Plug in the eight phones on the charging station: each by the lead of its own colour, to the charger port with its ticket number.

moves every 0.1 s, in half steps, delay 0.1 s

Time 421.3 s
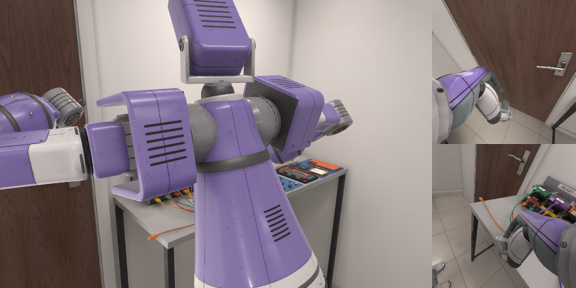C516 R506635506492597478409501541000t517535605i518557608m507545563r490543556e594548500 L390576446503594534600500491012t518472606i518434608m506456574r490460566e392544356

R513490530500538500500
R512490532500536500500
R509490530500536500500
R508490532500538500500
R508490532500538500500
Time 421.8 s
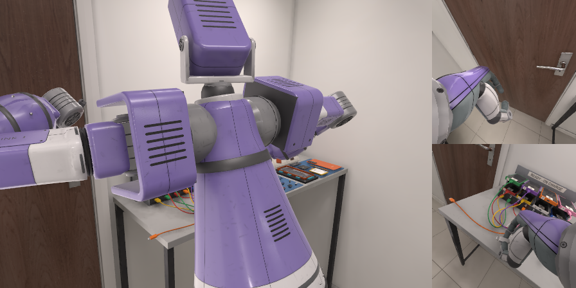C516 R509632514485597482428501569000t517535605i518557608m507545563r490543556e595543499 L390576446503594534600500491012t518472606i518434608m506456574r490460566e392544356

R506490532500538500500
R503490533500536500500
R503490533500536500500
R503492533502538501500
R500492532502536501500
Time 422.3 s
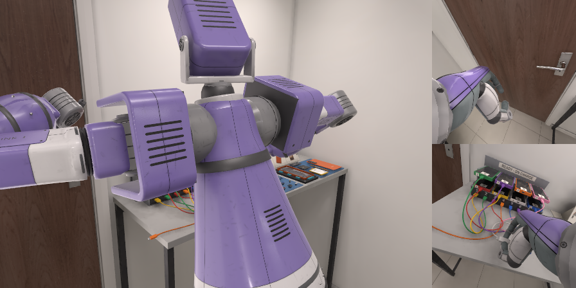C516 R510630524479597488456501590000t517535605i518557608m507545563r490543556e595544499 L390576446503594534600500491012t518472606i518434608m506456574r490460566e392544356

R500492532500536500500
R500492532500536500500
R499492534500536500500
R497492533501538498500t502508497i502491495
R495492532501536498500
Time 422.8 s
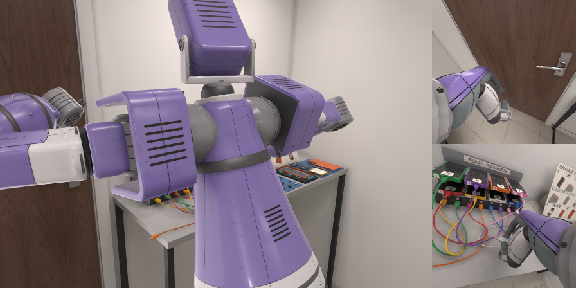C516 R510628532476597495485501599000t517535605i519557608m507545563r490543556e593551501 L390576446503594534600500491012t518472606i518434608m506456574r490460566e392544356

R490492535500536500500
R488494534500536500500
R486494535500538500500e465546515
R482494534500536500500
R477494536501536498500
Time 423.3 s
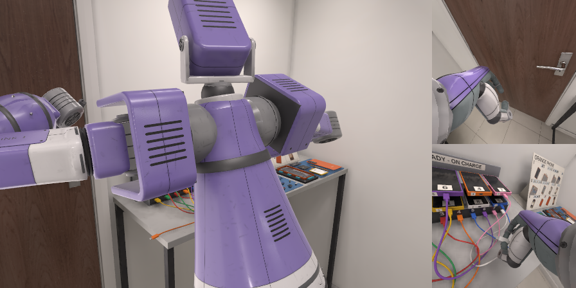C516 R506626542476597504523502597001t518535605i519557608m507545563r490543556e585562504 L390576446503594534600500491012t518472606i518434608m506456574r490460566e392544356

R472496537501536498500
R466496537502536501500
R462498536502538501500
R460498537500538500500
R459498539500536500500
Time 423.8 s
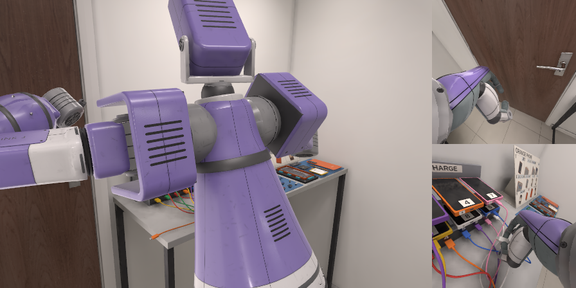C516 R499625552479597511552502585001t518535605i519557608m507545563r490543556e567577508 L390576446503594534600500491012t518472606i518434608m506456574r490460566e392544356

R457500538501536498500
R460504537501534498500e415518513
R464516532502528501500
R473534522502520501500
R483544513
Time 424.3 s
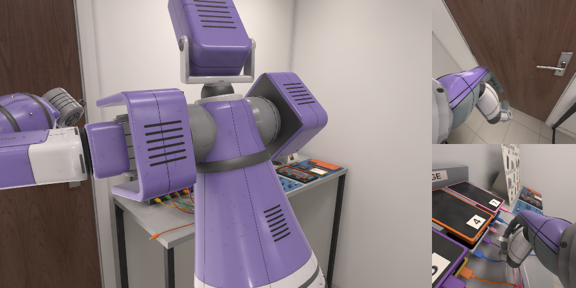C516 R488627562483597517575502566001t518535605i519557608m507545563r490543556e547583511 L390577446503594534600500491012t518472606i518434608m506456574r490460566e392544356

R491544507
R497532503500500500500
hold
R498502499
hold
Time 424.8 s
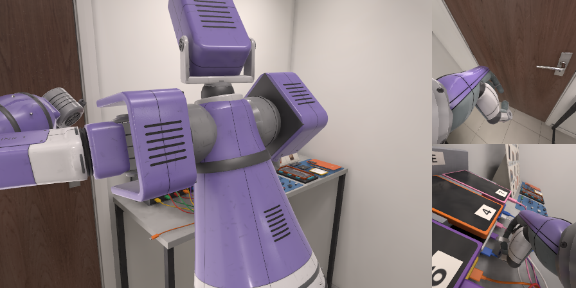C516 R486635563484597517577502564000t518535605i519557608m507545563r490543556e544585509 L390576446503594534600500491012t518472606i518434608m506456574r490460566e392544356

hold
R496500505502504501500
R492498510503510503500
R492498510503510503500
R495500509504506501500
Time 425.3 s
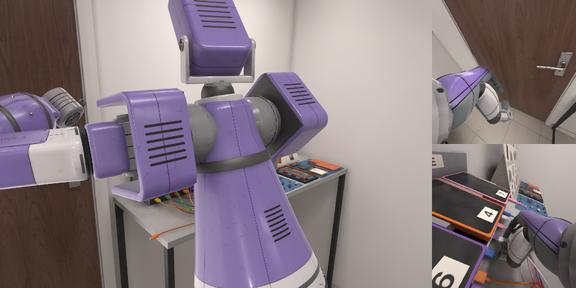C516 R485635565483597520580502560001t518535605i519557608m507545563r490543556e542585509 L390576446503594534600500491012t518472606i518434608m506456574r490460566e392544356

R495500509502506501500
R493500508
R494498506500506500500
R494498506500508500500
Rt503508497i501491494
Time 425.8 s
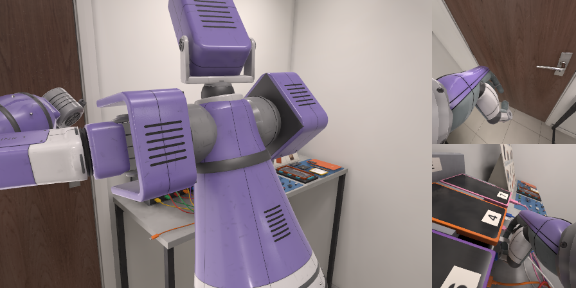C516 R484635566484596521584501555000t517535605i519557608m507545563r490543556e538585509 L390576446503594534600500491012t518472606i518434608m506456574r490460566e392544356

hold
hold
hold
R496500505500502500500t504513494i503487492
R494500504t504516492i504485490
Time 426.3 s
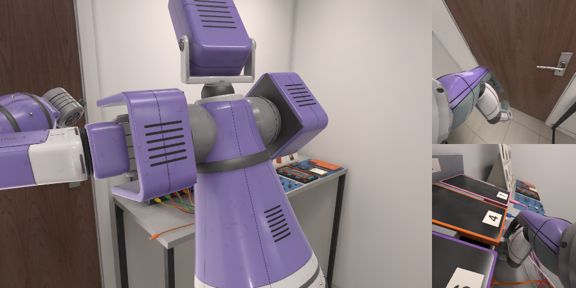C516 R484635566484596521584501554000t518535605i519556607m507545563r490543556e537586509 L390576446503594534600500491012t518472606i518434608m506456574r490460566e392544356

R492500506500506500500t504517491i504484489
R490500509500508500500t504517492
R490500511500508500500
R489500513502506501500
R489500513502506501500
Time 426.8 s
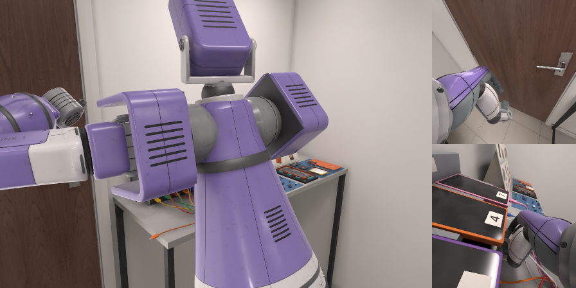C516 R483635567486596523587501549000t517536605i519556607m507545563r490543556e534586509 L390576446503594534600500491012t518472606i518434608m506456574r490460566e392544356

R489498513499506502500
hold
R493498508
R493498508500500500500
hold
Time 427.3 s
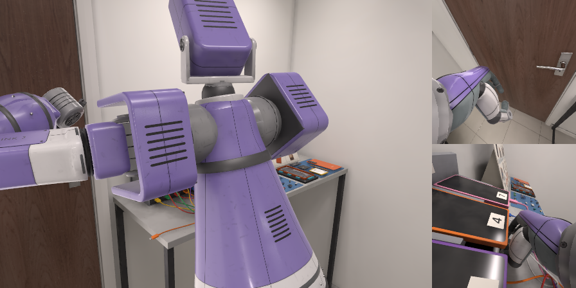C516 R482635568486596523589502546000t516536605i519557607m507545563r490543556e532585509 L390576446503594534600500491012t518472606i518434608m506456574r490460566e392544356

R494500506500498500500t505512494i503487492
R496500505500494500500t502504498i501495498
R499500502500488500500t500499500i500500501
R503500499500486500500t500499500i500501500
R505500498498488499500t501498500i500501499
